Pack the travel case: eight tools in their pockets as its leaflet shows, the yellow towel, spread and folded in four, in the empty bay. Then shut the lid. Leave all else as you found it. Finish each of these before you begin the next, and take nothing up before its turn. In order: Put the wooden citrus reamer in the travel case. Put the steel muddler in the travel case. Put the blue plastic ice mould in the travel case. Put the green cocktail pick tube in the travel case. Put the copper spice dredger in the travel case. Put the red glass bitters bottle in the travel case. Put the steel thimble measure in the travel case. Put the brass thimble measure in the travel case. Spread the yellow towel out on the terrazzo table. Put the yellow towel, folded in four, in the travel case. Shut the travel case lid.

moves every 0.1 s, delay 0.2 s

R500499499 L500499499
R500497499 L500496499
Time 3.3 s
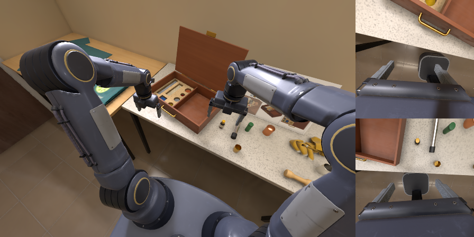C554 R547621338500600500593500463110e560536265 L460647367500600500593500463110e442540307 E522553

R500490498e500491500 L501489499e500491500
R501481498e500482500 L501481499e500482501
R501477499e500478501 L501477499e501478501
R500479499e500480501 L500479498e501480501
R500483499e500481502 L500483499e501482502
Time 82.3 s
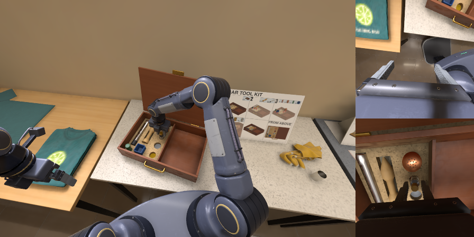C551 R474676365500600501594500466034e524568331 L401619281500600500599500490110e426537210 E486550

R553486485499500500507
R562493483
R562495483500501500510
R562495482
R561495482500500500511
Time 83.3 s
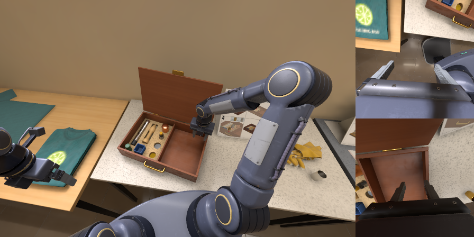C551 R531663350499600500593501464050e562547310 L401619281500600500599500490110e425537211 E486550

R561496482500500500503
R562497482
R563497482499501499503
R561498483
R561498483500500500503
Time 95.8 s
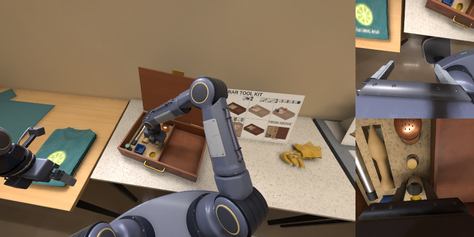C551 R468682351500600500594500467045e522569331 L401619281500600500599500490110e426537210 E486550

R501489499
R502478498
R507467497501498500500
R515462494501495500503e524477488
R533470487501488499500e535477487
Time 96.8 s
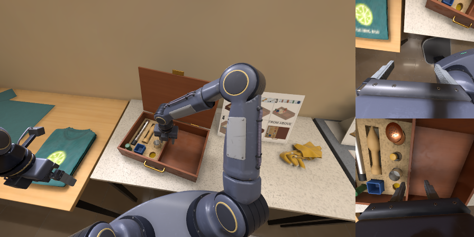C551 R488664343500600503600500491050e542553321 L401618281500600500599500490110e425537210 E486550

R558496480502479500500
R559497480502479500504
R558498480501479500500
R558499479501479500500
R558500478501479500500
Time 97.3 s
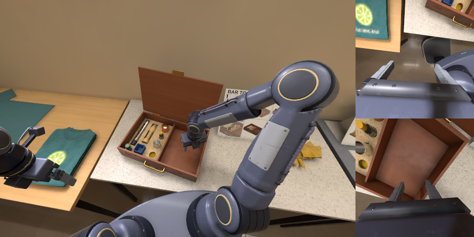C551 R522662332497600506594501534057e569543300 L401618282500600500599500490110e425537211 E486550

R556501476502478500503
R550502475502480500500
R546503473501481500500
R540504473500482500500
R537505471501483500500
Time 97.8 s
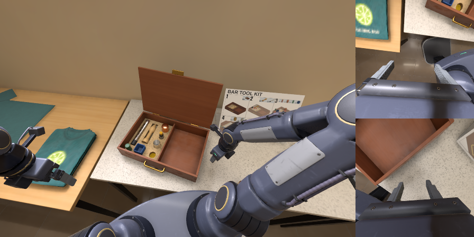C550 R551663320493600507575500566060e574537278 L400618282500600500599500490110e425537211 E486550

R535505470501483500500
R533505467500483500500
R530505467500483501500
R524505470501486501500
R518504477501489500500
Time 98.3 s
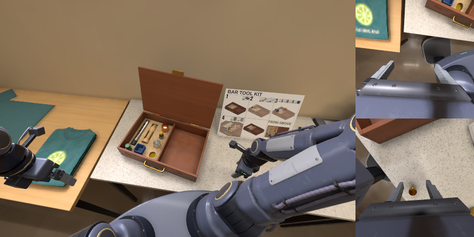C550 R569665306491599506554500584060e571535271 L401618282500600500599500490110e425537211 E486550

R511502486500493500500
hold
hold
hold
hold
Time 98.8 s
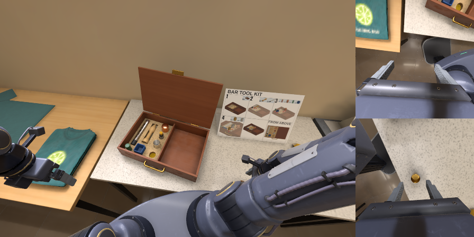C550 R577667296488599505540500592060e571535270 L400618282500600500599500490110e425537211 E486550

hold
R499500500
hold
R499500500
hold
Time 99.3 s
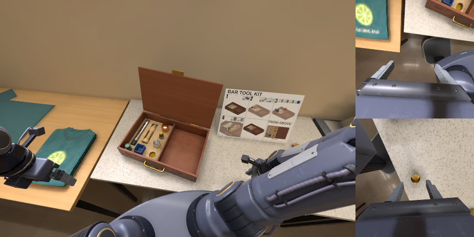C550 R577667296488599505539500592060e571535270 L400618282500600500599500490110e425537211 E486550

hold
R500510500
R501522501
R501531501500499499500
R501534501
R500530500
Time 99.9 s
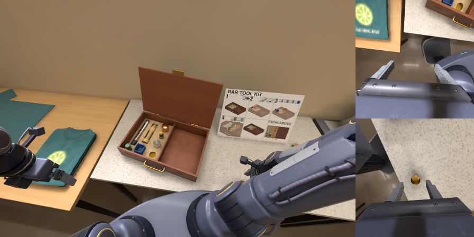C550 R577672296488599505539500592060e577538275 L401618282500600500599500490110e425537211 E486550

R501523500500500500466
R500512499
hold
hold
hold
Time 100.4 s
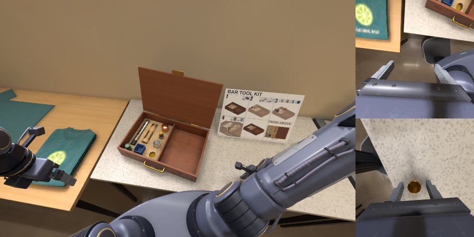C551 R577686297489599505539500592055e590550288 L400618282500600500599500490110e425537211 E486550

R500500500
R500498500
R500489500
R497478502500501500500
R491467510500506500500
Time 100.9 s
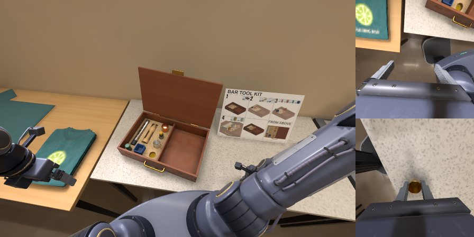C551 R577685297489599505539500592033e589548287 L400618282500600500599500490110e425537211 E486550

R483462520500511500500
R474465529500515500500
R467470533500518500500
R462474534500519501500
R458477533500520501500
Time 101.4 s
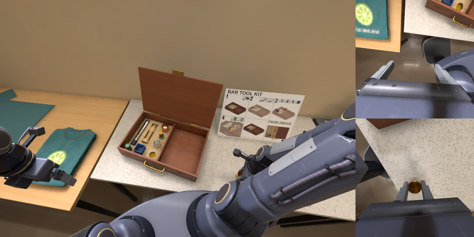C550 R569668306491599506554500584033e572536274 L401618282500600500599500490110e425537211 E486550

R454481529500520501500
R450485525501520501500
R447489522501520501500
R444493519500520501500e498506537
R442497516500521501500
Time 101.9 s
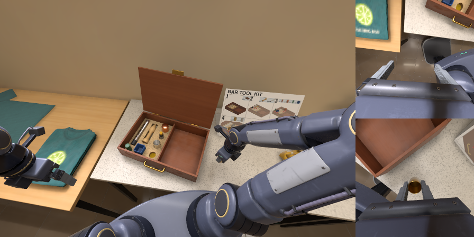C550 R547658321493599510578499562033e571536274 L401618282500600500599500490110e425537211 E486550

R440499513500522501500
R438501511500521501500
R438502510500521501500
R439502509500521501500
R440503508500521500500
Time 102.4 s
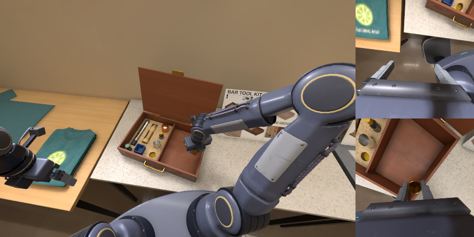C551 R512656330498599511597499524033e558541301 L401619282500600500599500490110e425537211 E486550

R439504507501522500500
R438505507501522501500
R441507506501520501500
R447512505500518501500e452521514
R456520503500515501500e457523513
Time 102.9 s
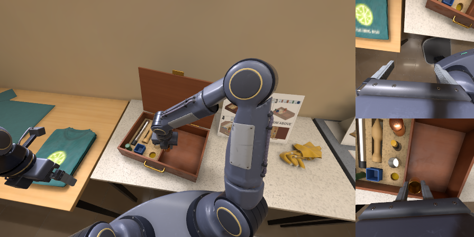C551 R482658334503599512599499488033e535546312 L401619281500600500599500490110e425537211 E486550

R476528501500509501500e468520510
R491532500501504501500e477518508
R499529500
R501521499
R502510500
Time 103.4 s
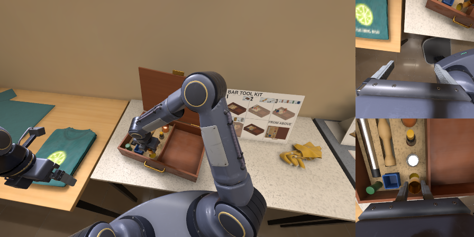C551 R463672335505599511594499466033e513558318 L401619281500600500599500490110e426537211 E486550

hold
hold
R501499499
hold
hold
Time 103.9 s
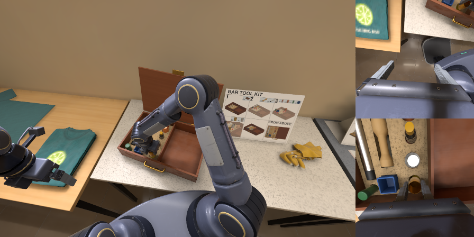C551 R463676336504599512594500466033e512559319 L401619281500600500599500490110e426537211 E486550

hold
hold
hold
R502499499
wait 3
R500503500
R500506500
R500507500
R500506500
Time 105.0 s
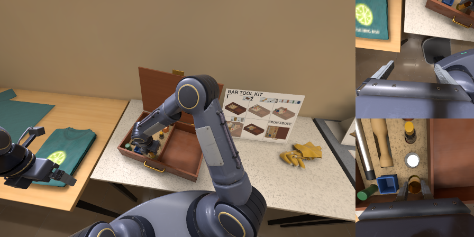C551 R463677336504599512594500467033e511559319 L401619281500600500599500490110e425537211 E486550

R501506499
R501506499
hold
hold
hold
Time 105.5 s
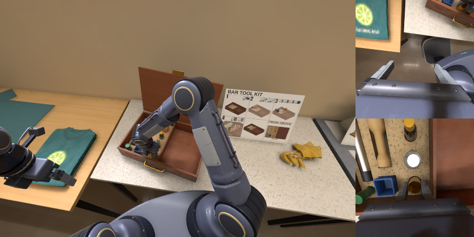C551 R463681336504599511594500467033e509562320 L401619281500600500599500490110e426537211 E486550

R502504499
R502508499500500500510
R501507499500500500508
hold
hold
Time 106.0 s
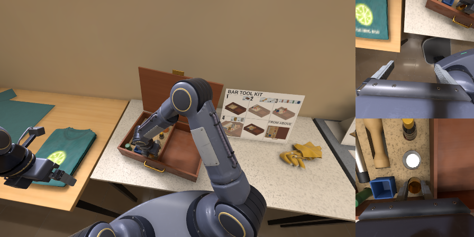C551 R463683336505599511594500466034e508563320 L401619281500600500599500490110e426537211 E486550

R501497500
R501488500
R502477500
R504465499500499500500
R510458498499498500503
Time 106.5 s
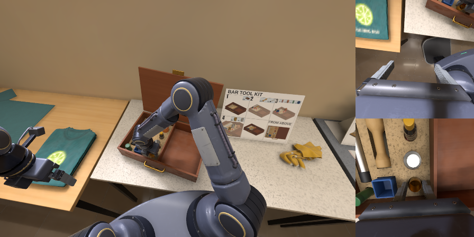C551 R463680336505599512594500467041e509562320 L401619281500600500599500490110e426537211 E486550

R526460495499493500500e541475492
R543466493499488501507
R553470492498486501500
R555472491498485500507
R555473491498485499500
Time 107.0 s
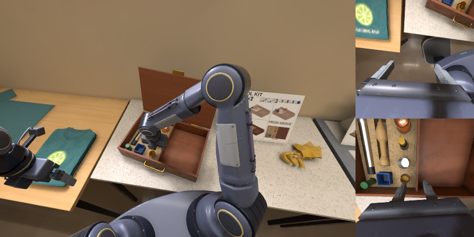C551 R479659333501599510598500481048e533547313 L401619281500600500599500490110e425537211 E486550

R556472491497485499503
R557472491497485500500
R557472491498485500504
R555473491498485499500
R554473491497485499500
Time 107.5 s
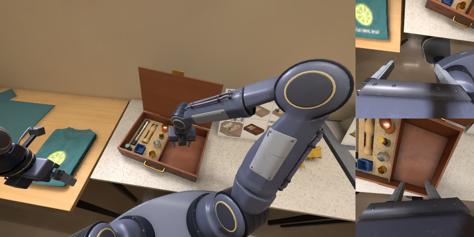C551 R509644329499600507600500509059e562538293 L401619282500600500599500490110e425537211 E486550

R555473492497485499500
R555473492498485499500
R556472491498484499500
R554473491498485499500
R550475493498486499500
